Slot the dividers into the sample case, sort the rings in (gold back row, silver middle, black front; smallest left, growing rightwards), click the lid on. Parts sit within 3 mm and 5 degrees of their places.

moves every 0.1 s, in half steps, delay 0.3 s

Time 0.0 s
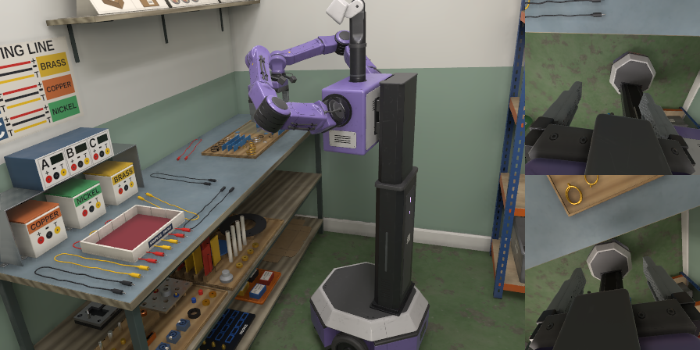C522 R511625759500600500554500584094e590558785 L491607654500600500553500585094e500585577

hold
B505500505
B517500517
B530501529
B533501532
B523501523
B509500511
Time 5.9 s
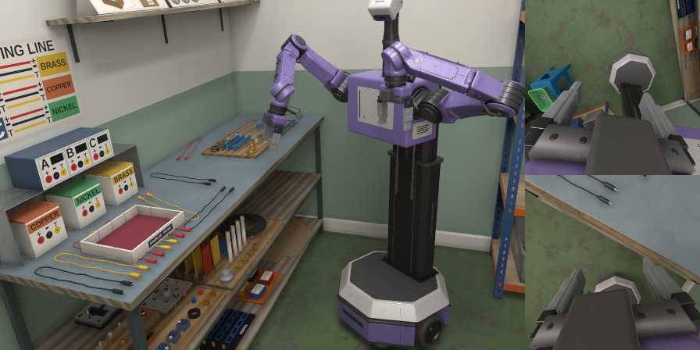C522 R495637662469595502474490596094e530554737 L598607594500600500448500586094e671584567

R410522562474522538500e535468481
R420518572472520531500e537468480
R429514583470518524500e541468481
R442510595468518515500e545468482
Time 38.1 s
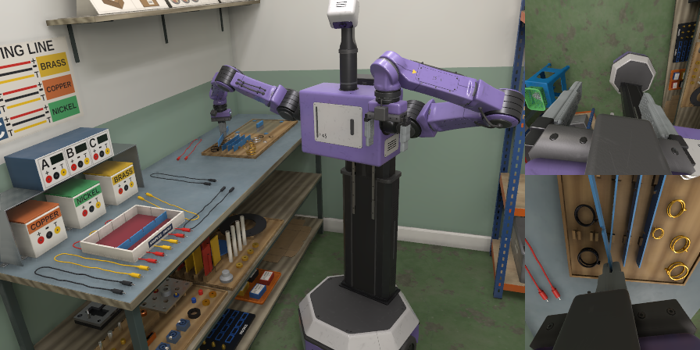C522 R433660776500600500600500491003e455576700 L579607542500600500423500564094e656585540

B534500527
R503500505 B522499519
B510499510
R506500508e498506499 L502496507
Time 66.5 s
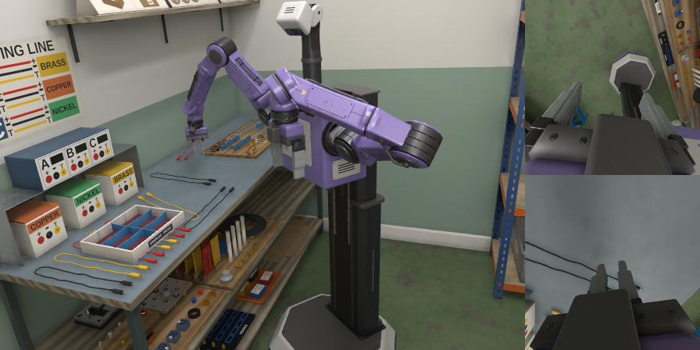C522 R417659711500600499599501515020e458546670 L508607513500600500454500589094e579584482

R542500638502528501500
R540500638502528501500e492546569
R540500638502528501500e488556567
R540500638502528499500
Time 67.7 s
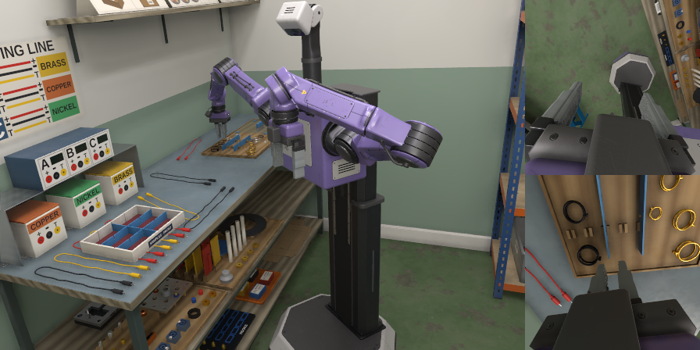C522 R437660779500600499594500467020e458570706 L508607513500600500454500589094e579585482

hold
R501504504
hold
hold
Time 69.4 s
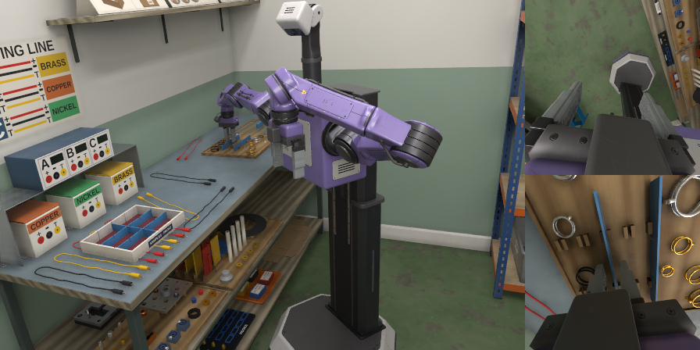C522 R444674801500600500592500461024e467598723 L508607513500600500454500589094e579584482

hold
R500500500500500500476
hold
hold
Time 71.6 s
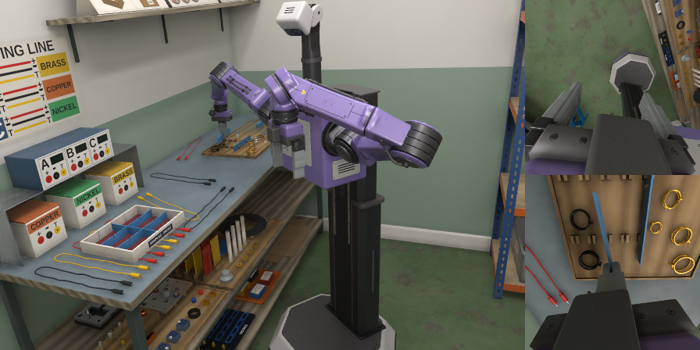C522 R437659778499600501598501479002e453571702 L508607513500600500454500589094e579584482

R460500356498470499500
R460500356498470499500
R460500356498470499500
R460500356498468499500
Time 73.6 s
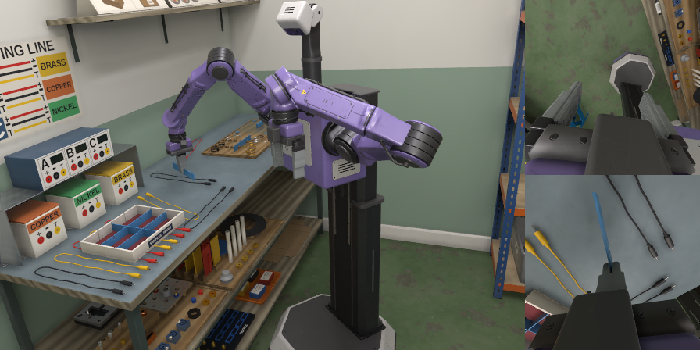C522 R405659662500600501581499559002e461551628 L508607513500600500454500589094e579584482

R458498358498470501500e492510491
R458498358498470501500e487520488
R460500358498470499500e483528480
R460502358498470501500e476534484
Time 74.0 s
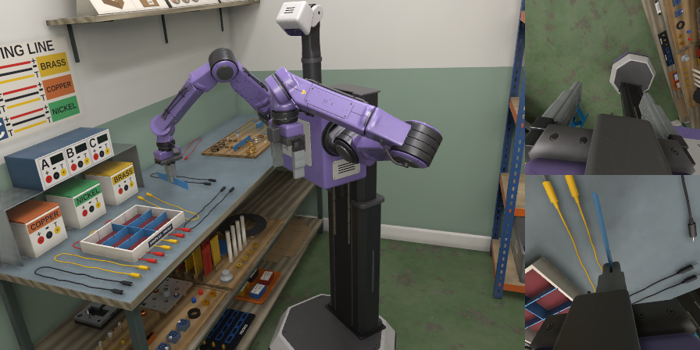C522 R400660642501600501571499570002e462552625 L508607513500600500454500589094e579584482

R462504365500472500500e472540481
R464508372499474502500e473546477
R467512388499476502500e475552473
R471518401498480501500e472550481
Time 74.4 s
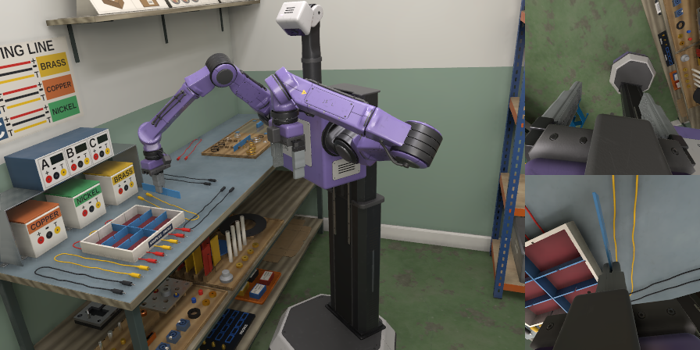C522 R392659616501600500556499583002e460556623 L508607513500600500454500589094e579584482

R479526425498486501500e471544491
R484530449
R492524472500496500500
R495514488500498500500
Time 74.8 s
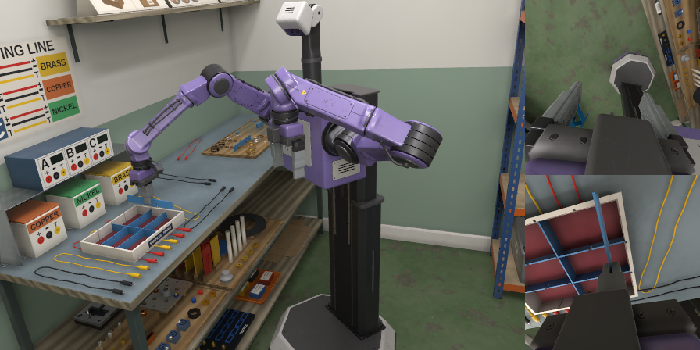C522 R387661598500600501546499589002e455564619 L508607513500600500454500589094e579585482

hold
hold
hold
hold
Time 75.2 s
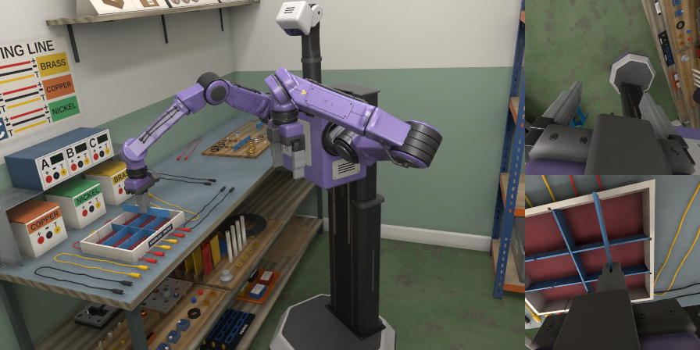C522 R385665590500600500541500591002e452569618 L508607513500600500454500589094e579584482

R500502500499500498500
R502504501497500495500
R502508501495500494500
R500510500497500495500
R498510501
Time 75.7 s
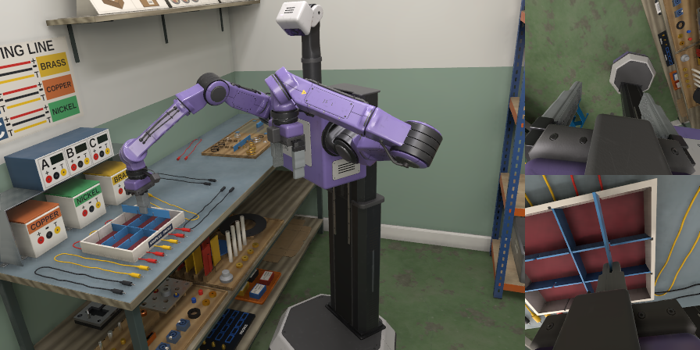C522 R385665589500600500541500591002e452569618 L508607513500600500454500589094e579584482

R498510501500500500500
R498510501501500502500
R498508501503500505500
R499506502
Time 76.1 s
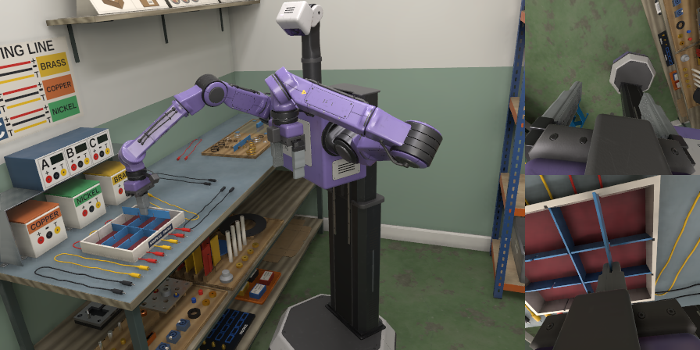C522 R385667589503600498541500591002e450571619 L508607513500600500454500589094e579584482

hold
hold
hold
R500512500499500502500
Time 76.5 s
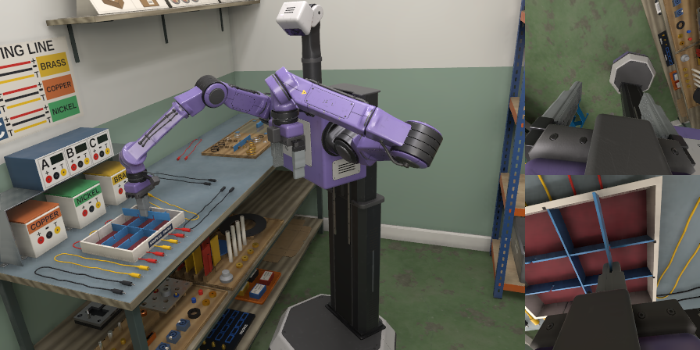C522 R385668589502600499541500591002e450571618 L508607513500600500454500589094e579584482

R500522500501500502500
R500534500
R501536498
R500532500
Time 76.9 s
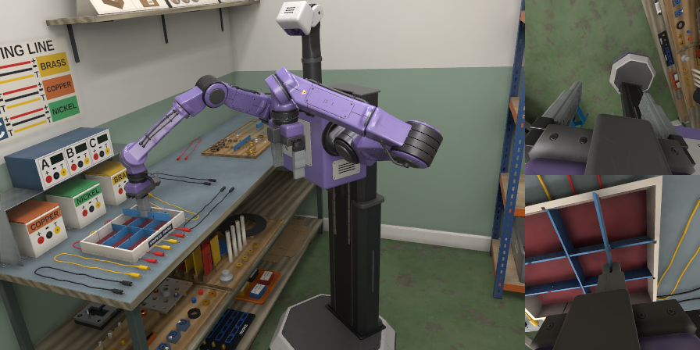C522 R385669590501600499541500591002e451571618 L508607513500600500454500589094e579584482

R502526501
hold
hold
hold
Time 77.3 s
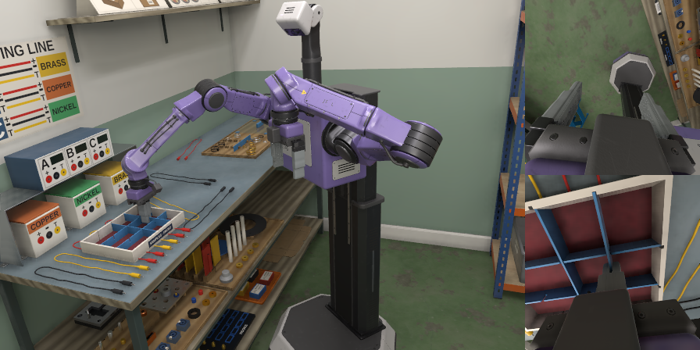C522 R385675589500600500541500591002e450574617 L508607513500600500454500589094e579584482

R500502500
hold
hold
R500502500500500500518
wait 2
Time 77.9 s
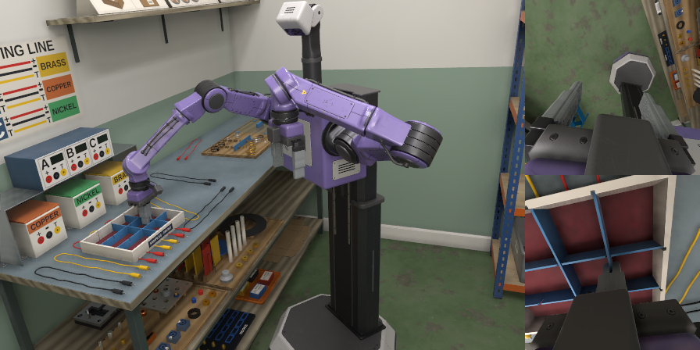C522 R385676590500600500541500591002e450575617 L508607513500600500454500589094e579584482

hold
R500494500
R500484500
R500472500
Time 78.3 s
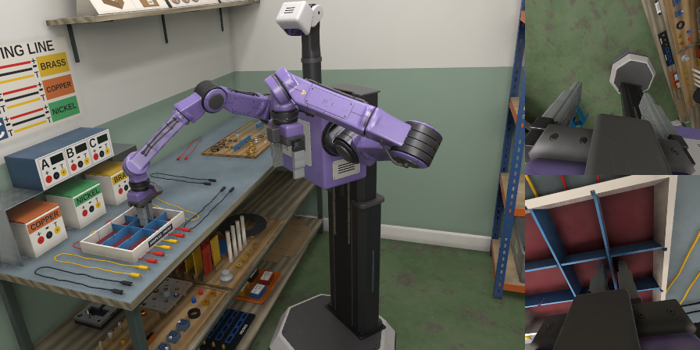C522 R385676589500600500541500591020e450575617 L508607513500600500454500589094e579584482

R500460500
R503446511498504499500
R509434532498512499500
R519432562500520500500
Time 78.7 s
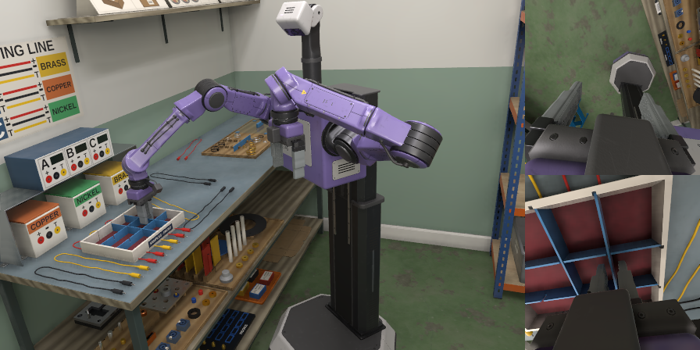C522 R385674590500600500541500591020e450574617 L508607513500600500454500589094e579584482

R527444596500526500500
R534462621501530498500
R540478636501532498500
R540488642501532498500
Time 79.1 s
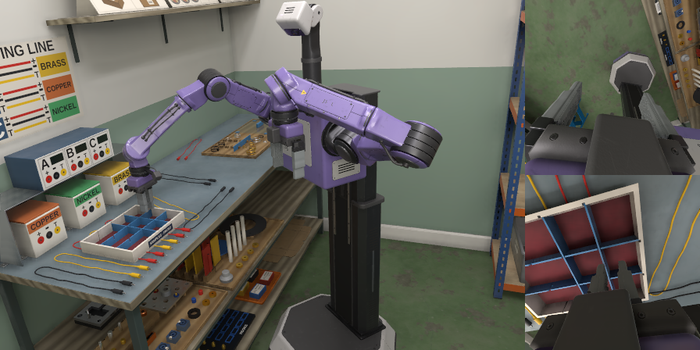C522 R386665594500600500545501589020e453566619 L508607513500600500454500589094e579584482

R542494642501532498500
R542498644500532500500
R544500645500532500500
R542500644502530499500
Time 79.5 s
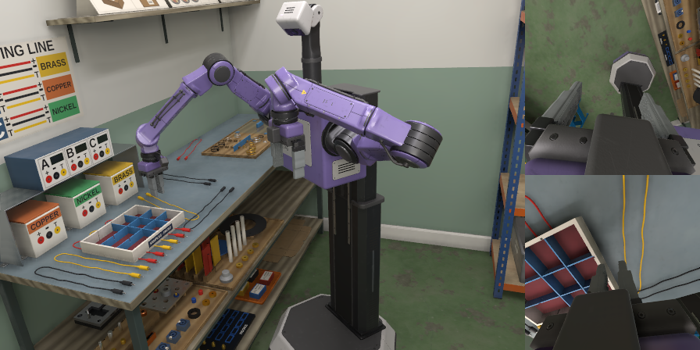C522 R391660614500600499560501580020e458555627 L508607513500600500454500589094e579584482

R542500642502530499500
R542500642502532499500e506478548
R542500642500532500500e505482552
R542500642500532500500e504484556
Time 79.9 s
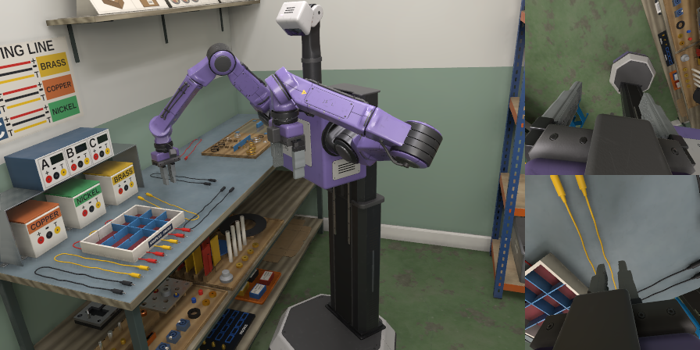C522 R399659640500600499574501567020e460548636 L508607513500600500454500589094e579584482

R545500641500532500500
R545500641502532499500
R547502640502532499500
R547500640502530499500
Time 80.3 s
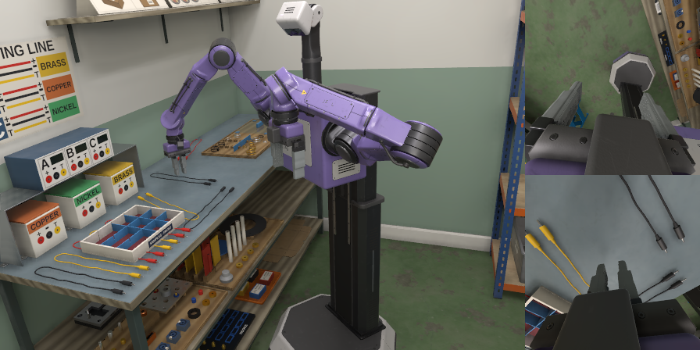C522 R404659660500600499584501554020e461544645 L508607513500600500454500589094e579584482

R552500639501530498500
R552500639500532500500
R556500640502532501500
R556500638502532501500
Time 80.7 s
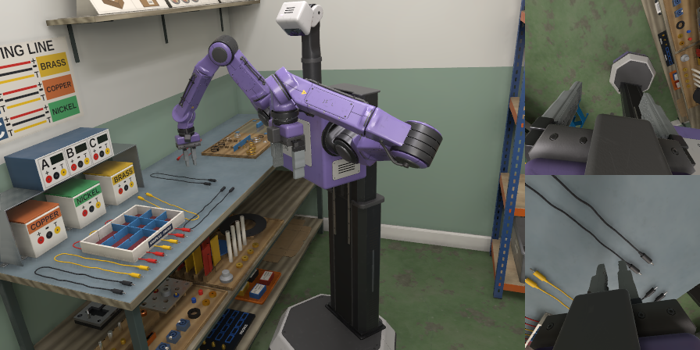C522 R412659683500600499592500539020e461543656 L508607513500600500454500589094e579584482

R559500637502530499500
R561500636502532499500
R561500636502532499500e491520556
R563500636502532499500e486526552
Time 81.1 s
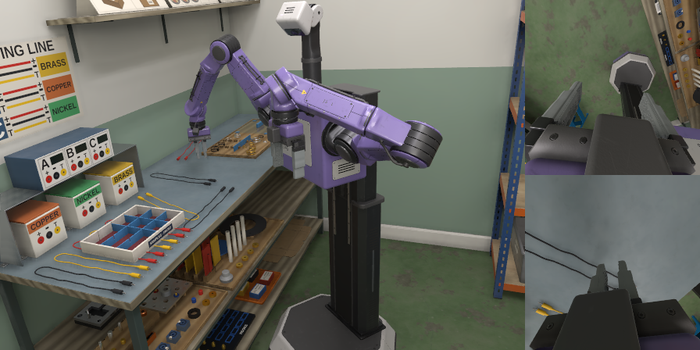C522 R421659709499600499598501519020e462543667 L508607513500600500454500589094e579584482

R561498636502530501500e479534550
R561498636502530501500e483536557
R561498636502530501500e481542561
R564500634502532501500e484548566
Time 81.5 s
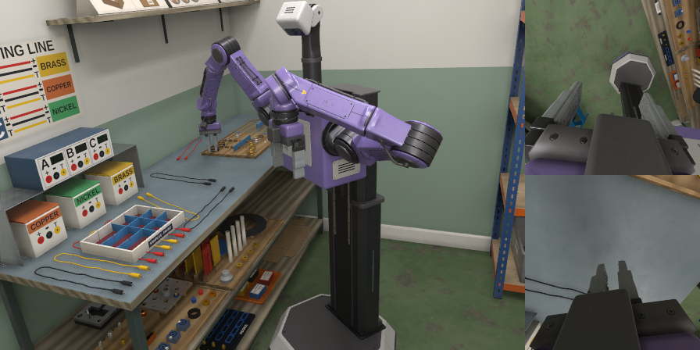C522 R431660731500600499600500502020e461546678 L508607513500600500454500589094e579584482

R564502634502532499500e491554570
R562502632501530498500e491562570
R558504626501530498500e496564574
R553506614502526501500e498564568
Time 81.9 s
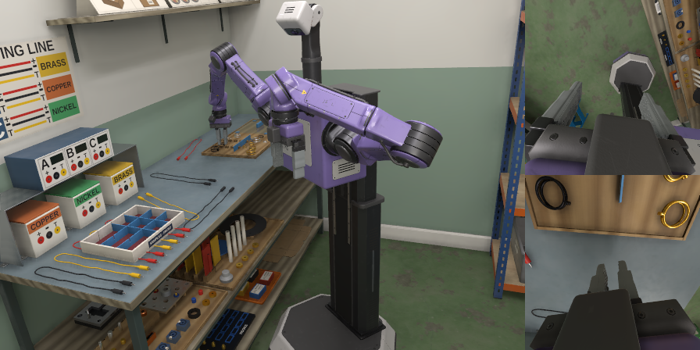C522 R441659753499600499599500484020e459552688 L508607513500600500454500589094e579584482

R547512600502524501500e500564563
R538518583502518501500e505560554
R529524563502512501500
R517524541502508501500
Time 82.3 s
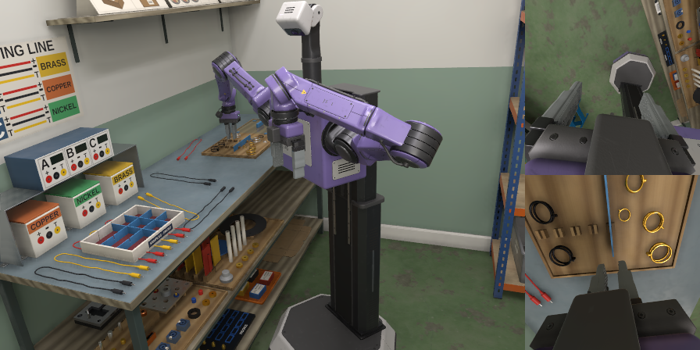C522 R450660773500600499595500468020e458562700 L508607513500600500454500589094e579584482

R508516521
R503508509
hold
hold
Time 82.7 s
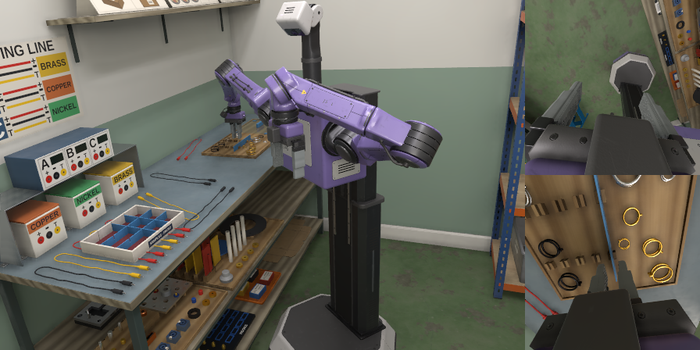C522 R455664783500600499592500461020e459571708 L508607513500600500454500589094e579584482

hold
R507508517500500500504
R514518536e507536525
R522526551e510556536
R523530555e514562538
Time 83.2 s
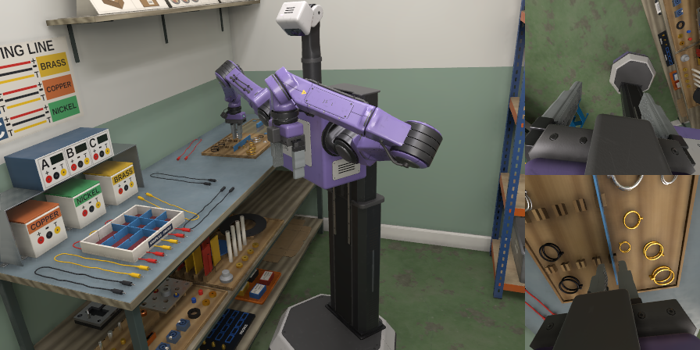C522 R455664784500600500592500461020e459572709 L508607513500600500454500589094e579584482

R520536546
R513538531
R508536515
R504530507
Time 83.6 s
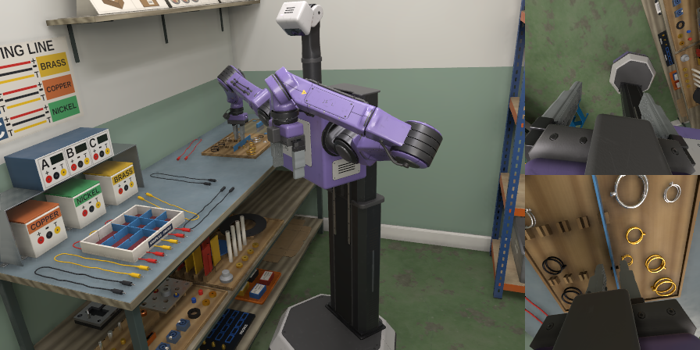C522 R457667789500600500592500461024e461579714 L508607513500600500454500589094e579585482

R501520502
hold
R500504500
hold
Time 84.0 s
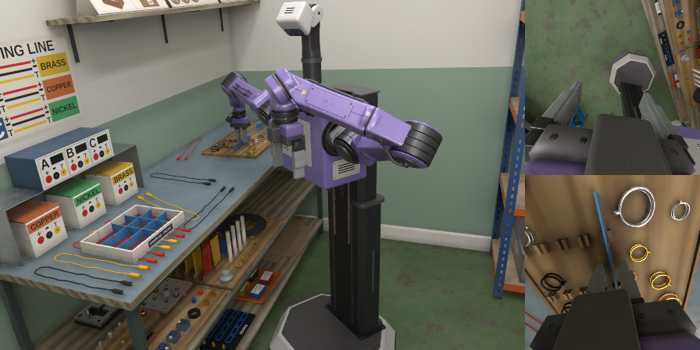C522 R459674794500600499592500461024e463586717 L508607513500600500454500589094e579585482

hold
hold
R500500500500498500476
hold
hold
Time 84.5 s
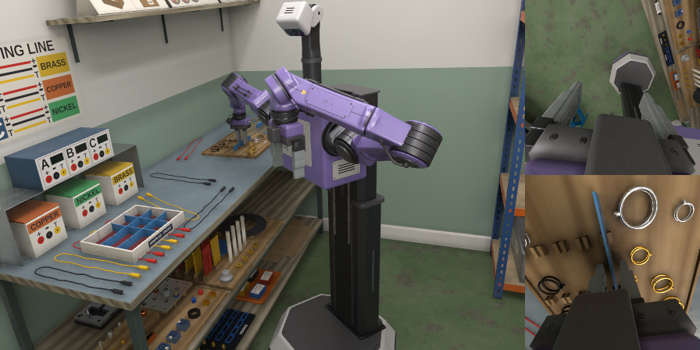C522 R459675794500600500592500461024e463586718 L508607513500600500454500589094e579585482

hold
R500498500
R500496500
R500490500
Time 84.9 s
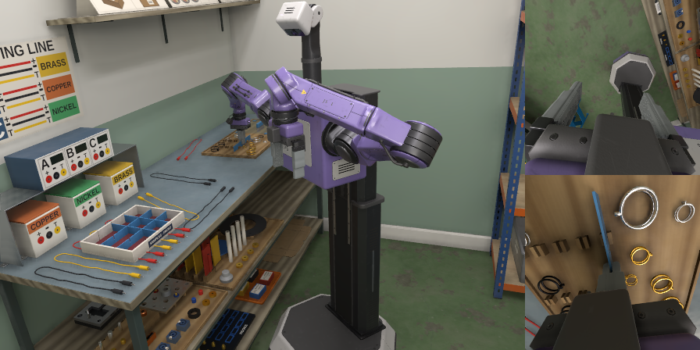C522 R459675794500600500592500462002e463586718 L508607513500600500454500589094e579585482

R500480500
R500466500
R500450500
R497438491
R491432476
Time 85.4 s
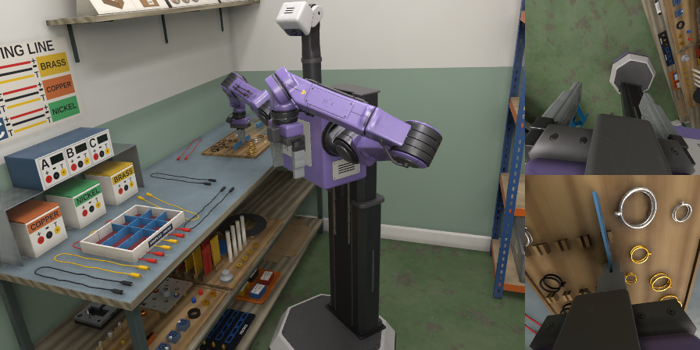C522 R459674794500600500592500462002e463586717 L508607513500600500454500589094e579585482

R483440459
R476456442
R474476436
R474488440
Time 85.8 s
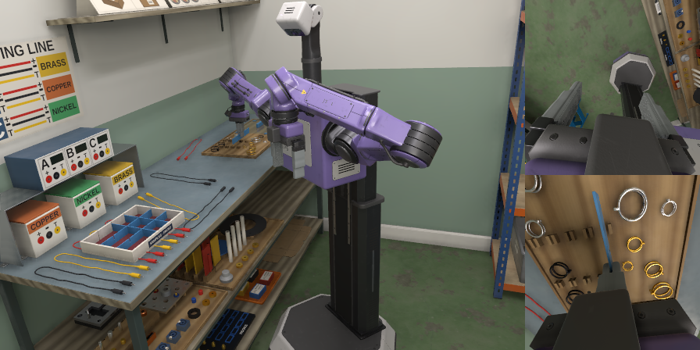C522 R459664793500600500592500462002e461580715 L508607513500600500454500589094e579584482

R480496454
R489500474
hold
R499500496
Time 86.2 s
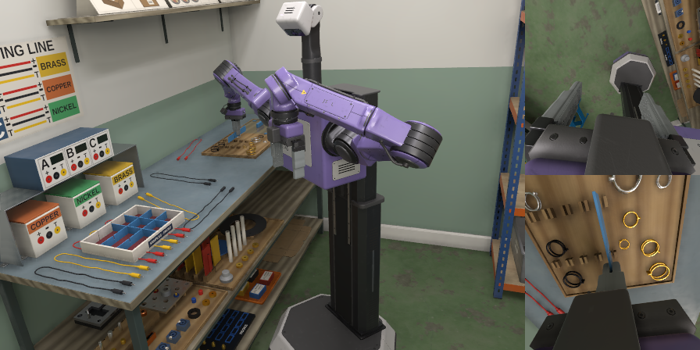C522 R454659783500600500592500462002e457571707 L508607513500600500454500589094e579584482

hold
hold
B500500501
B504500511
B509500528
